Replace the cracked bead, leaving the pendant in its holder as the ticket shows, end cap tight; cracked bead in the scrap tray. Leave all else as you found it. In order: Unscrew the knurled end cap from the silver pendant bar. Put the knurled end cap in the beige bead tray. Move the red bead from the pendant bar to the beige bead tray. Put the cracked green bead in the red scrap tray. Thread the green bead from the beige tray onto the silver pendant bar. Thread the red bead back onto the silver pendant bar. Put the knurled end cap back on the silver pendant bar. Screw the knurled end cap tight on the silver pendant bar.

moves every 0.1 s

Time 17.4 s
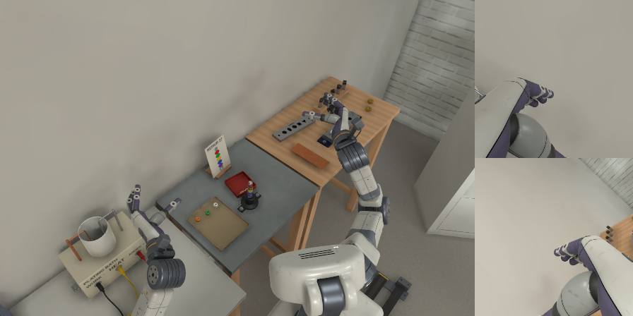C547 R560674470426497567567498574096t515488623i521606624m504606625r487607622l472604602e615750424 L443695396523503597596516477096t515512623i521394624m504394625r487393622l472396602e426763301

hold
Rm500498500
Ri498500500m500481499r500489501l500498501
Ri496500500m500456485r500458494l502476507
Ri495500500m502446462r502437467l506446496
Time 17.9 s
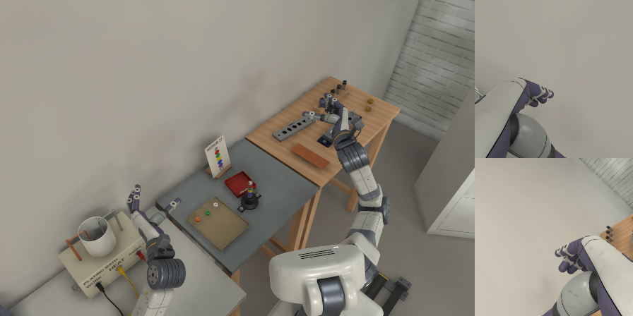C547 R560674470426497567567498574085t515488623i518605624m504571617r487575620l473588608e615750424 L443695396523503597596516477096t515512623i521394624m504394625r487393622l472396602e426763301

Rm502460457r503451448l507440468
Ri498500500m502484470l505463455
Rl501490466
Rm500499494l500500486
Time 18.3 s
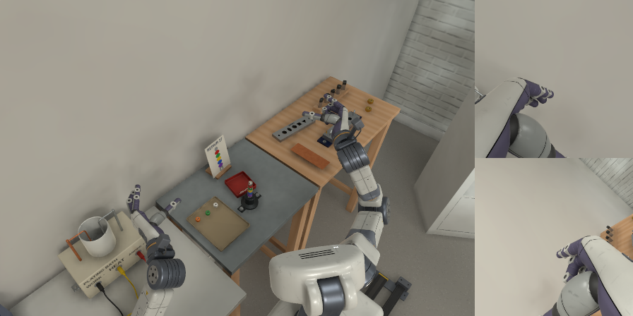C547 R560674470426497567567498574072t515488623i515605624m506544578r490540571l479538564e615750424 L443695396523503597596516477096t515512623i521394624m504394625r487393622l472396602e426763301

Rm500500496r500500498l500502495
Rm500500497r500501496l500501497
L500498500
Rr500500498e498502499 L500497500e500497500
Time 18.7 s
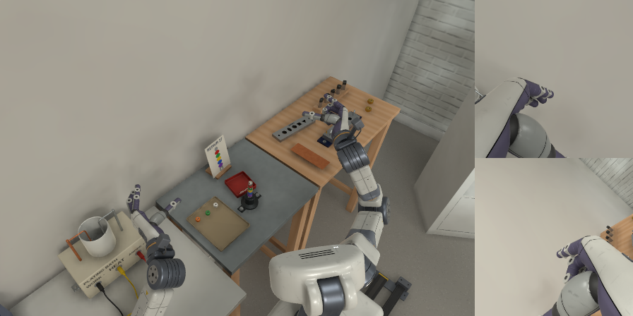C547 R560674470426497567567498574072t515488623i515606624m506544575r490541567l478539560e615750424 L443695396523503597596516477096t515512623i521394624m504394625r487393622l472396602e426763301

R500501500r500500499 L500495500e500494500
Re497503497 L500493500e500493499
Re497503496 L500491500e500491500
Re496502496 L500489500e500490500
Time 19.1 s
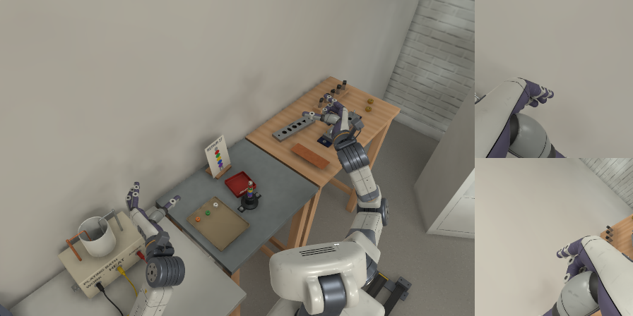C547 R560674470426497567567498574072t515488623i515606624m506544575r490540566l478539560e614751423 L443691396523503597596516477096t515512623i521394624m504394625r487393622l472396602e426760301

Re495503495 L500489500e500488500
Re494503493 L500487500e500487499
Re494503492 L500485500e500485499
Re494504490 L500484500e501484500
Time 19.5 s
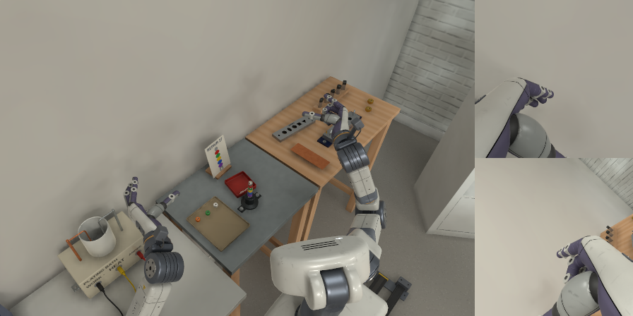C547 R560674470426497567567498574072t515488623i515606624m506544575r490540566l478539560e612752421 L443686396523503597596516477096t515512623i521394624m504394625r487393622l472396602e426755301

Re494504489 L500483500e500483500
Re494503487 L500481500e500481500
Re494503485 L500480500e500479500
Re494502483 L500479500e500479500
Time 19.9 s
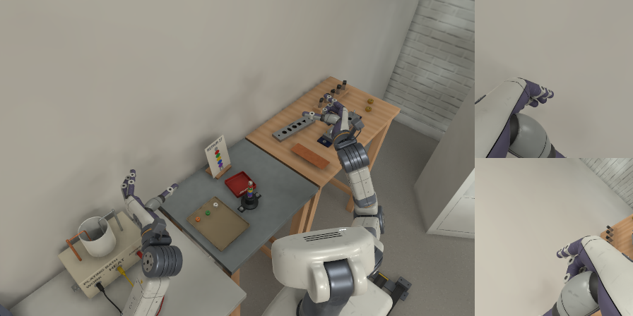C547 R560674470426497567567498574072t515488623i515606624m506544575r490540566l478539560e610753416 L443678396523503597596516477096t515512623i521394624m504394625r487393622l472396602e426747301

R500501500e494502481 L500478500e500478500
Re494501480 L500477500e500477500
Re495500479 L500476500e500476500
Re495499478 L500476500e500476501
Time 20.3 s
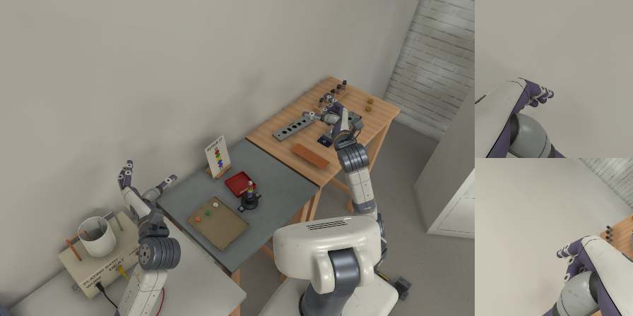C547 R560674470426497567567498574072t515488623i515606624m506544575r490540566l478539560e608754408 L443669396523503597596516477096t515512623i521394624m504394625r487393622l472396602e426738301

Re495498477 L500475500e500476501
Re495497476 L500475500e500475502
Re496496475 L500474500e499475502
Re496495475 L500474500e499475502
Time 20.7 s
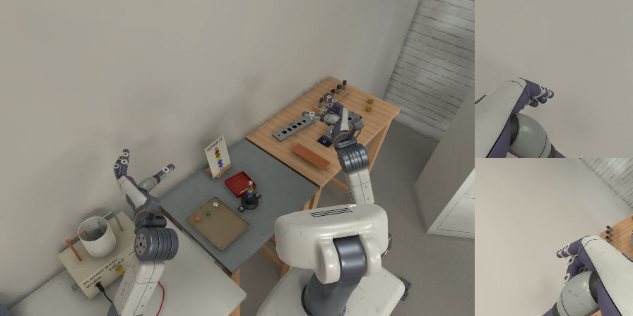C547 R560674470426497567567498574072t515488623i515606624m506544575r490540566l478539560e606753399 L443659396523503597596516477096t515512623i521394624m504394625r487393622l472396602e426729302

Re496494475 L500475500e500476501
Re496493475 L500477500e500477500
Re496492475 L500478500e500478500
Re496490475 L500478500e500478500
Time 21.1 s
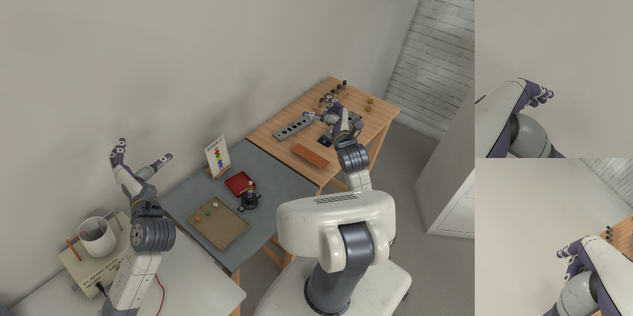C547 R560674470426497567567498574072t515488623i515606624m506544575r490540566l478539560e604750389 L443650396523503597596516477096t515512623i521394624m504394625r487393622l472396602e426719302

Re496489474 L500478500e500478500
Re497488474 L500478500e500478500
R500500500e497487475 L501478499e500478500
Re497486475 L500478499e500478500
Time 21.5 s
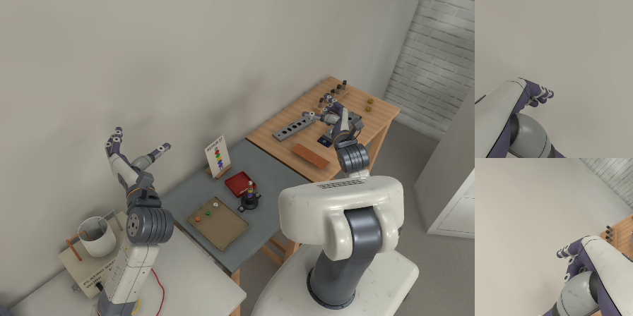C547 R560674470426497567567498574072t515488623i515606624m506544575r490540566l478539560e603745379 L443641396523503597596516477096t515512623i521394624m504394625r487393622l472396602e426711302

Re496485475 L500479500e500478499
Re496484476 L500480500e501479499
Re497483477 L500481500e501480498
Re497482478 L500482500e501481498
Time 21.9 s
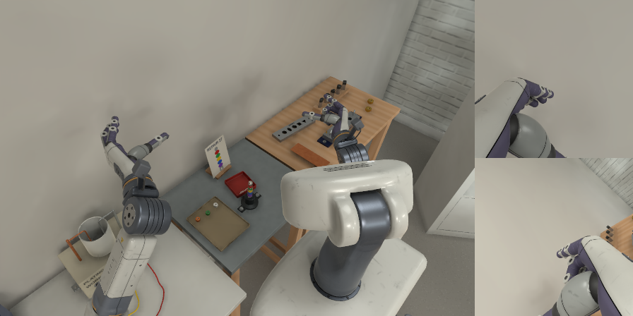C547 R560674470426497567567498574072t515488623i515606624m506544575r490540566l478539560e602739370 L443633396523503597596516477096t515512623i521394624m504394625r487393622l472396602e426702302

Re497483479 L500483500e501482498
Re497485483 L500485500e501484499
R500500500e498487487 L500486500e500485500
Re498489489 L500487500e500487500
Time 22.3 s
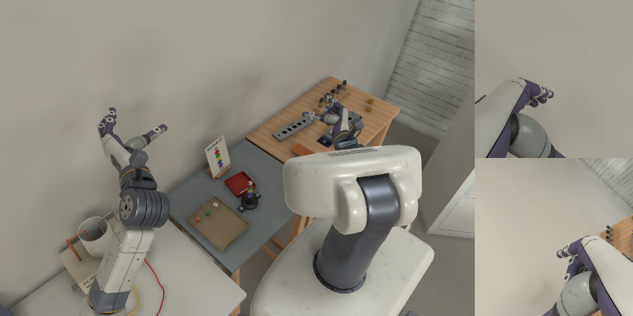C547 R560674470426497567567498574072t515488623i515606624m506544575r490540566l478539560e601733362 L443627396523503597596516477096t515512623i521394624m504394625r487393622l472396602e426696301

Re498490491 L500488500e500488500
R500499500e498491493 L500490500e500490500
Re499493494 L500493500e500492500
L500494500e500494500
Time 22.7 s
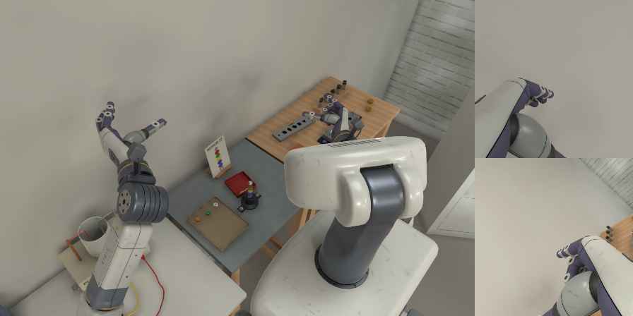C547 R560674470426497567567498574072t515488623i515606624m506544575r490540566l478539560e600729359 L443624396523503597596516477096t515512623i521394624m504394625r487393622l472396602e426692301

L499496500
hold
hold
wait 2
B500505504
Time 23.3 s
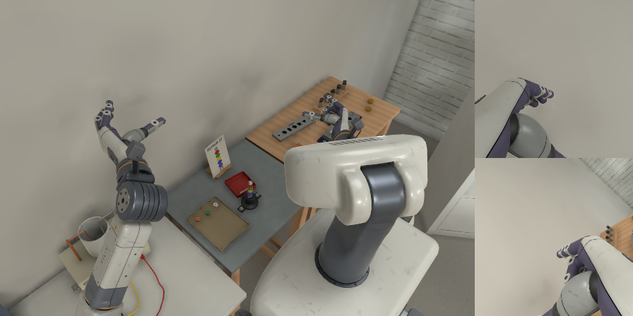C547 R560674470426497567567498574072t515488623i515606624m506544575r490540566l478539560e600729359 L443623396523503597596516477096t515512623i521394624m504394625r487393622l472396602e426691301

B500517514
L499499499 B500533528
B501547540
L491500491 B502554546
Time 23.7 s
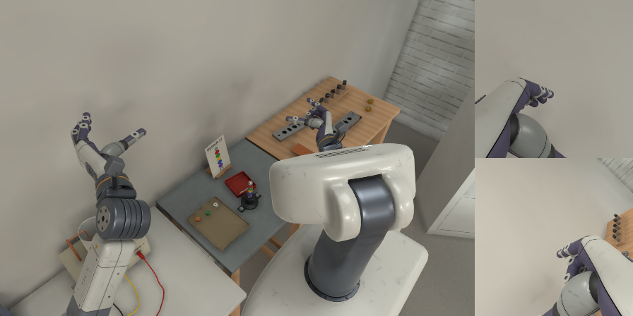C547 R542675464421497562562499579072t515488623i515606624m506544575r490540566l478539560e588729354 L430623382516504599597516484096t515512623i521394624m504394625r487393622l472396602e419691284

B504556547
B505550543
B505539534
B504523521
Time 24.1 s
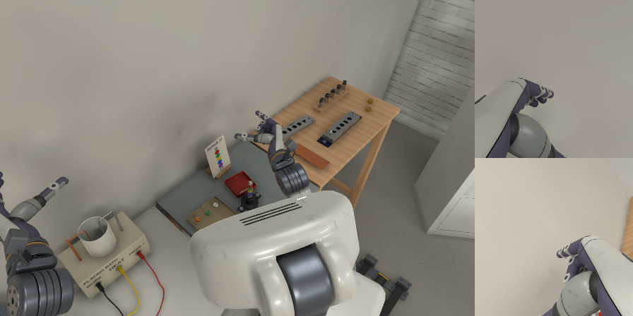C547 R504673444415497552552497585072t515488623i515606624m506544575r490540566l478539560e565729344 L402623348504503600599515496096t515512623i521394624m504394625r487393622l472396602e406691254

hold
hold
hold
hold
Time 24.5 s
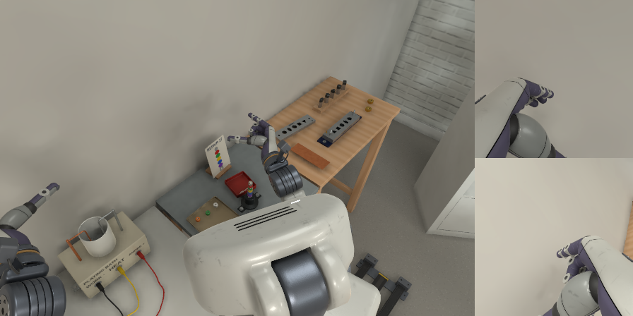C547 R502674444414497551551498586072t515488623i515606624m506544575r490540566l478539560e563729343 L402623348502503600599516497096t515512623i521394624m504394625r487393622l472396602e405691251

hold
hold
hold
hold
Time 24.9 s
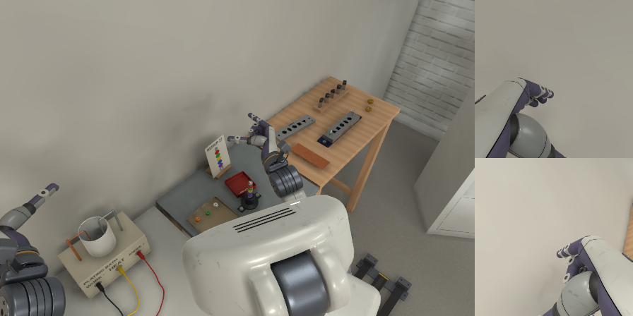C547 R501673443414497550551498586072t515488623i515606624m506544575r490540566l478539560e563729343 L401623346502503600599515497096t515512623i521394624m504394625r487393622l472396602e405691251

hold
hold
hold
R500506498498502494500t500509502i500491502e506498502
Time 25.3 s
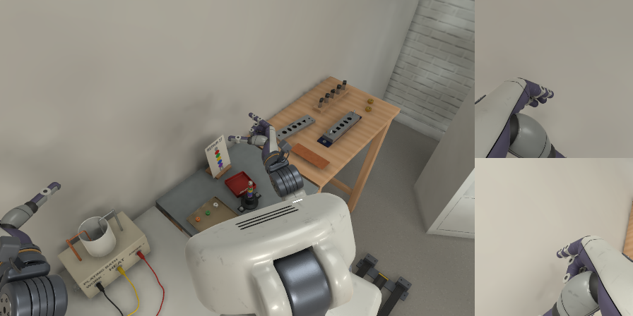C547 R501674444414497550551498586072t515488623i515606624m506544575r490540566l478539560e563729343 L402623347502503600599516497096t515512623i521394624m504394625r487393622l472396602e405691251

R501514498495505488500t500512501i500489501e508497503
R502523498492507481500t500513501i500487500
R502529499490509477500t500509497i500488492
R501533498489511473500t500509492i500487485
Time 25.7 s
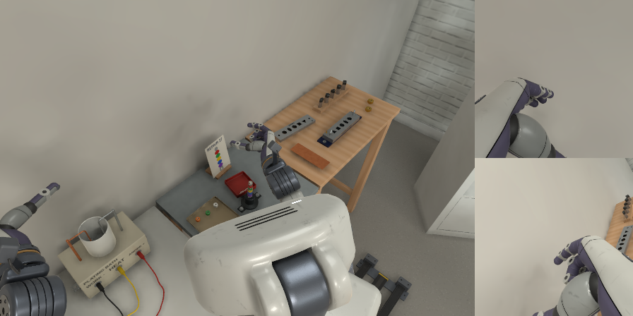C547 R502683443420521557557494582049t515503624i515588623m506544575r490540566l478539560e565728345 L402623347502503600599516497096t515512623i521394624m504394625r487393622l472396602e405691251

R500535498489511472500t500512483i500489484e491501513
R499536498488511471500t500510485i501490490e491501517
R500536498488511471500t501511490i502490497e489500519
R500536499488512471500t500505498i500499499l501500499e484501519
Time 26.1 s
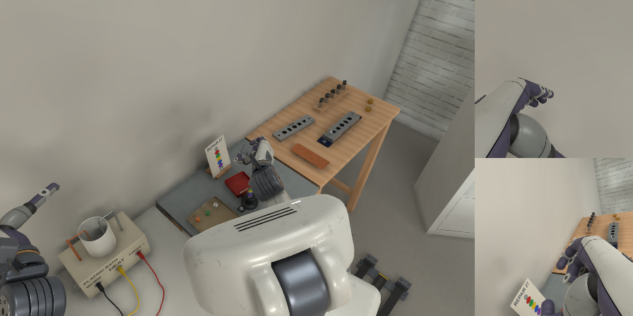C547 R503698443445556561564482574027t516517607i517573608m506544575r490540566l478539560e561728350 L401623347502503600599516497096t515512623i521394624m504394625r487393622l472396602e405691251

R500537499488511471500t501510497i501493497m500500497r500500498l501500498e483500520
R498538500488511471500t500503499i500498500m500500499r500499500l501500500e481500520
R498538500488511471500t500502500e480499519
R497538500488512471500m500500502r500500501l500500501e478499519
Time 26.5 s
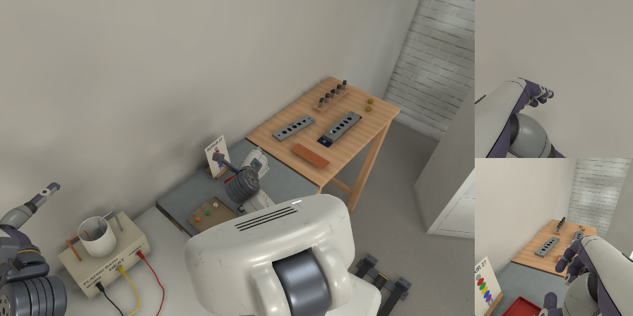C547 R504714442482581556565467568019t516523606i517570607m506544573r490540566l479539560e554729357 L402623347502503600599516497096t515512623i521394624m504394625r487393622l472396602e405691251

R498538500488512471500t501503499i501495499m500499500r500501499l500500499e472501511
R498537501488511473500t501510497i502489496m500500497r500500497l500500497e464505500
R497533501489509476500t501500500i500501500m500500501r499500500l500499500e461506492
R497526500492507482500m500500502r500500501l500500501e470503494
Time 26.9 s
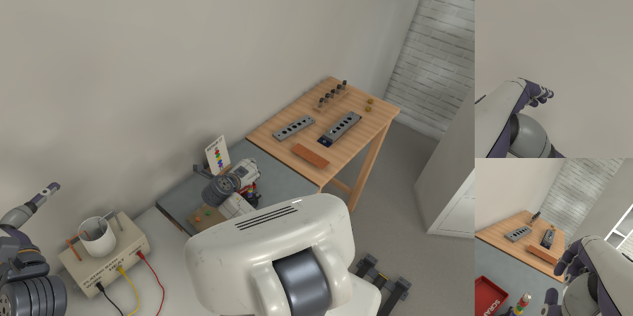C547 R505728442521588543561454565010t517529605i518563606m506543572r490540564l479539558e541730359 L402623347502503600599516497096t515512623i521394624m504394625r487393622l472396602e405691251

R498518500495505487500m500500502
R500509500
R500503501499501498500
hold
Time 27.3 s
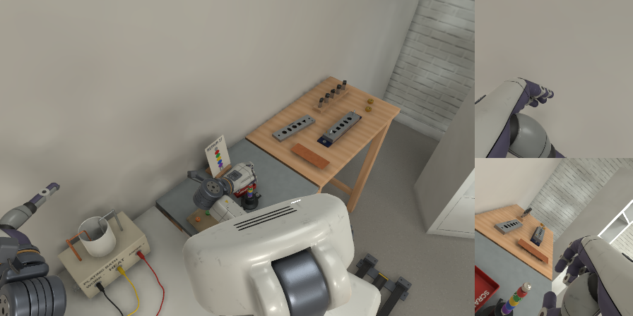C547 R505733442533587537558450564018t518524606i517570607m506543574r490540566l479539559e537730359 L402623347502503600599516497096t515512623i521394624m504394625r487393622l472396602e405691251

R500500500500500500500
hold
R502502503498499502500t499502500i500498500
R505506508493499506500t500507498i501494498m500500498r500500498l500500498
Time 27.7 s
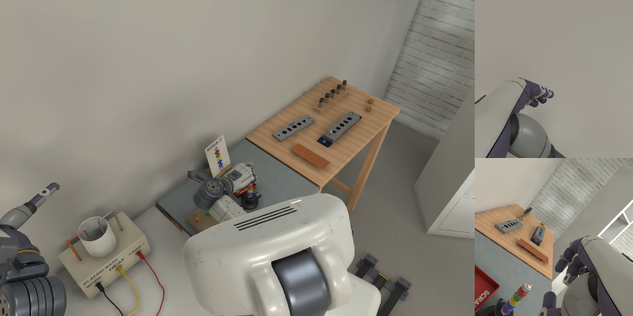C547 R505733442533587537558450565018t518524606i517570607m506543574r490540566l479539559e537730359 L401623347502503600599516497096t515512623i521394624m504394625r487393622l472396602e405691251

R508510513489499509500t500503499i500497499m500500499r499500500l501500500
R509513515487500511500t501508498i501493498m500500497r500500498l500500498
R510514515487500512500t500498501i500502501m500500501r500500501l500500501
R509515514487500512500
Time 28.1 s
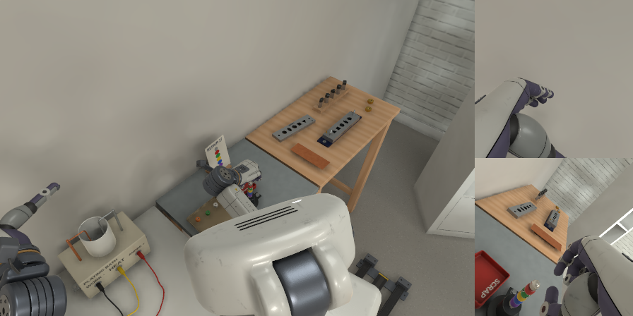C547 R508738447520596522563471572008t518531605i518564606m506543572r490540564l479539558e536729361 L402623347502503600599516497096t515512623i521394624m504394625r487393622l472396602e405691251

R508516512487500512500i499504502
R507518510487500512500
R505517507488500511500
R503515505491500508500
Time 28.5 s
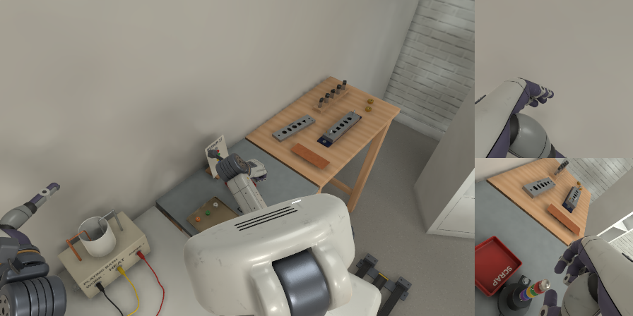C547 R510745450504600504566494575014t517527606i517568608m506543574r490540566l479539559e533728363 L402623347502503600599516497096t515512623i521394624m504394625r487393622l472396602e405691251

R502513502495500504500
R501511501
R500508500
R500504500
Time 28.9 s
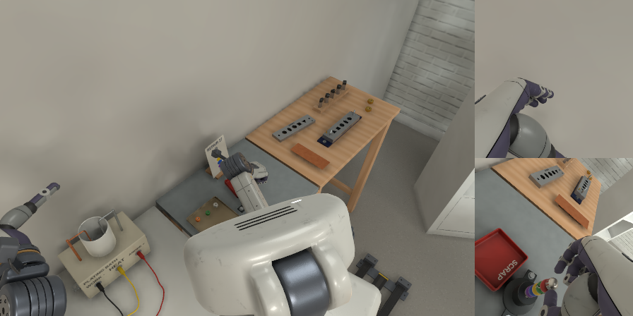C547 R511750451500600500566500575014t517527606i517568608m506543574r490540566l479539559e533728363 L402623347502503600599516497096t515512623i521394624m504394625r487393622l472396602e405691251

hold
hold
hold
Rt500505500i501495500
R499500499
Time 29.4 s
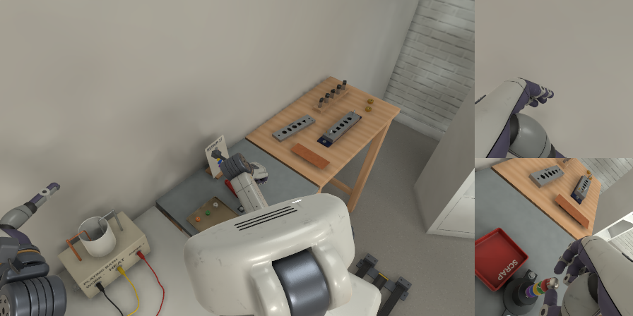C547 R511750451500600500566500575010t517529606i518565608m506543574r490540566l479539559e533728363 L402623347502503600599516497096t515512623i521394624m504394625r487393622l472396602e405691251

Ri500495500
Ri500495500
Rt500501500i500495500
Rt500502500i501494499
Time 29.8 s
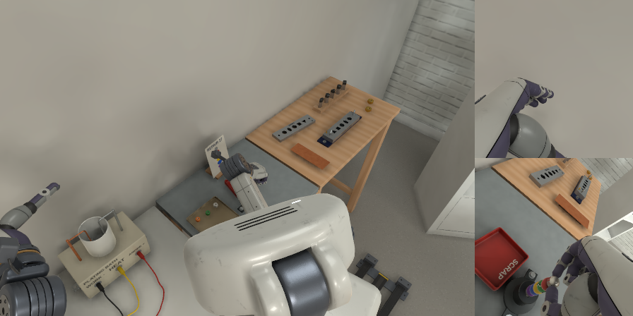C547 R510750451501600500566500575005t517531606i518560609m506543574r490540566l479539559e533728363 L402623347502503600599516497096t515512623i521394624m504394625r487393622l472396602e405691251

Rt500500499i500498498
Rt501504498i501495497m500500498r500500498l500500498
Rt501508496i501492495m500500497r500500497l501500497
Rt501509496i502492496m500500497r500500497
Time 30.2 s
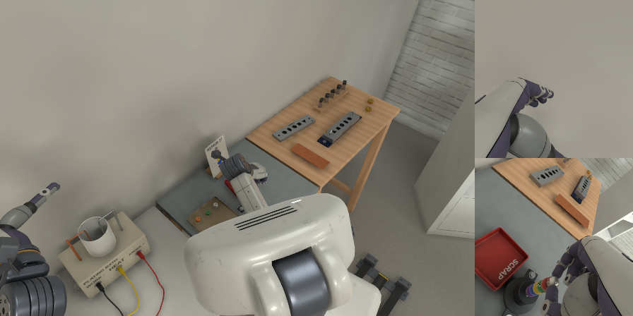C547 R510750451501600500566500575004t518533606i518559608m506543571r490540563l479539557e533728363 L402623347502503600599516497096t515512623i521394624m504394625r487393622l472396602e405691251

R500499500500488500500t501510496i502490496m500500497r500500497l501501497e516501499
R500500501500468501500i502490495m500500497r500500497
R501500501500451501500m500500497r500500497l500500498
R501500501500444501500m500500497r500500497l500500498
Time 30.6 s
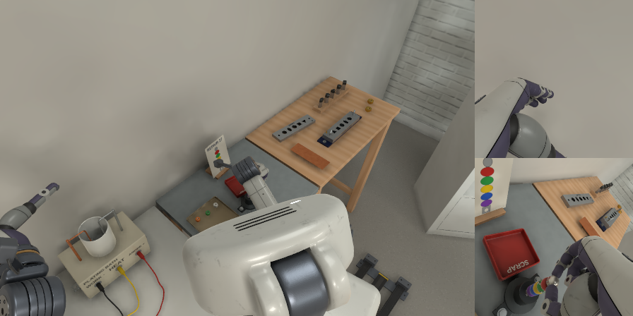C547 R510750451500600500526500597003t518533606i518559608m506543568r490540560l479540554e545729362 L402623347502503600599516497096t515512623i521394624m504394625r487393622l472396602e405691251

R501500501500443500500
R500500502500443500500m500500497r500501498l500501498
R499500502500443501500
R499500501499443501500
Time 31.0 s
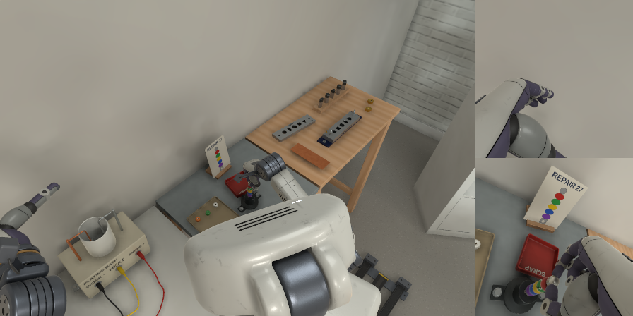C547 R510750452501600500451500587003t518533606i518559608m506543565r490541558l479541552e568722365 L402623347502503600599516497096t515512623i521394624m504394625r487393622l472396602e405691251

R499500500499444501500m500501498r499501499l500501499
R499500500500446501500
R499500501500447501500e512471534
R499500501499448501500t500509495m500501499r500501499
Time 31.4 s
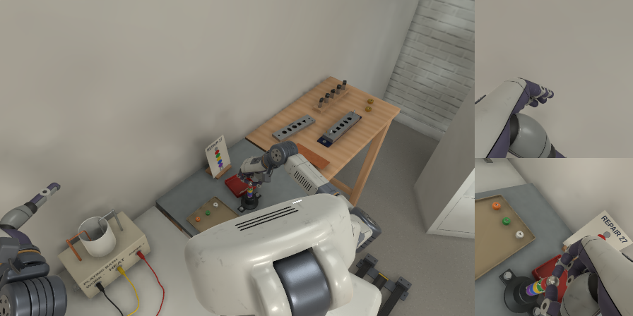C547 R509750452501600500406501533004t518533606i518559608m506544563r490541557l478542551e579708378 L402623347502503600599516497096t515512623i521394624m504394625r487393622l472396602e405691251

R499500500499447501500
R499500500499445500500
R499500499500444500500
R499500500500443500500
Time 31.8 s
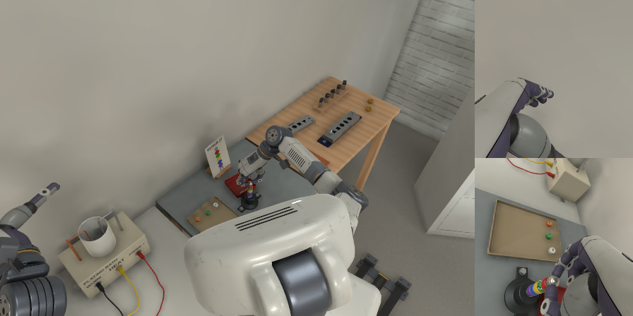C547 R509750451500600500408500460004t518533606i518559608m506545562r490542556l478542551e573699394 L402623347502503600599516497096t515512623i521394624m504394625r487393622l472396602e405691251

R500500499500443500500
R500500499500443500500
R500500499499455500500
R500500500499475500500
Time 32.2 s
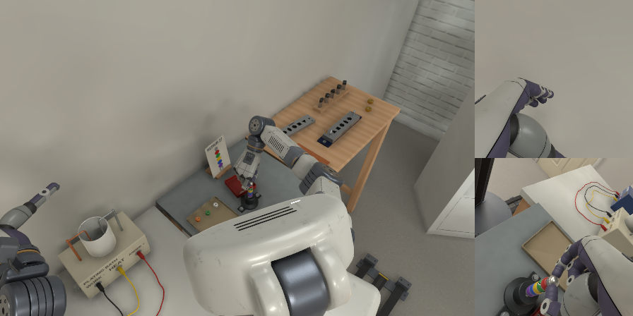C547 R509750451500600499453500412004t518533606i518559608m506545562r490542556l478542551e557693405 L401623347502503600599515497096t515512623i521394624m504394625r487393622l472396602e405691251

hold
R501500500
hold
hold
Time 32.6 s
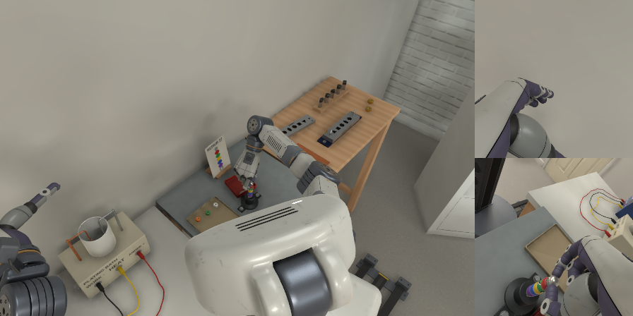C547 R509750451500600499456499410004t518533606i518559608m506545562r490542556l478542551e555692406 L402623347502503600599516497096t515512623i521394624m504394625r487393622l472396602e405691251

hold
Rt499507497i501492496r500501500
Rt500502499i501497499
Rt500499500i500501500r500499500
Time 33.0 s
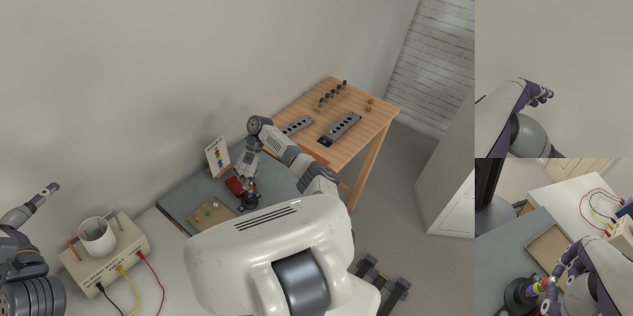C547 R509750451500600499456499410004t518533606i518559608m506545562r490543556l478542551e555692406 L402623347502503600599516497096t515512623i521394624m504394625r487393622l472396602e405691251

R500500500501504500500t501496501i500503500r500499500
R500500500501522500500t500495500i499505499
R500500501500543500500t499493501i499507499m500499505r500500503l501498502
R501500501500556500500t499498500i499504500m500498507r500499504l501497503e544517471
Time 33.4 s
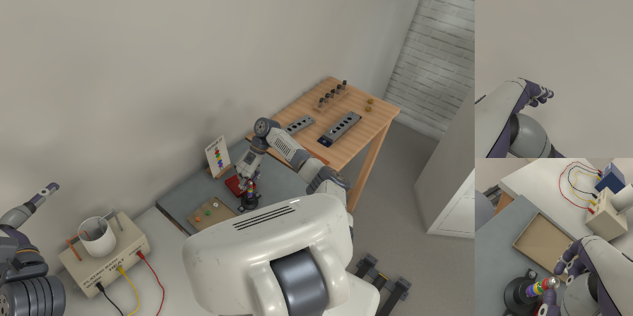C547 R509750451501600500426500432014t518526607i517566608m506544565r490541558l479540552e562694403 L401623347502503600599515497096t515512623i521394624m504394625r487393622l472396602e405691251

R502499501500559500500m500499508r500499507l500498505
R502499500500560500500m500500506
R501499501500559501500m500500505r500500504l500500503
R500500501501556501500e524521459
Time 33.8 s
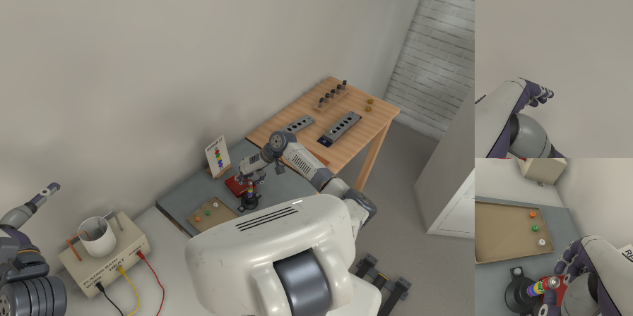C547 R509750452501600499400501496013t518528607i517566608m506544572r490541564l478539557e577701389 L402623347502503600599516497096t515512623i521394624m504394625r487393622l472396602e405691251

R501500500501553500500r500500502l501500502
R501500500501550500500
R501500500500549500500l500500502e495525469
R500500499500551500500l500500501
